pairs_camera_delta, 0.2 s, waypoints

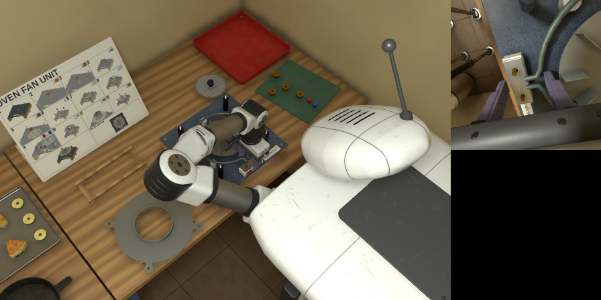R 74 29 1453, 0 56 83, -66 -62 42, 55. Base. Camera 1311, 0 -56 -83

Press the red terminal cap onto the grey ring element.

position x=+0 y=-17 z=-25 rotation rx=+0.2 ry=+0.1 rz=+0.0 grip=-28 | base forward=+0 left=+0 turn_left=+0.0
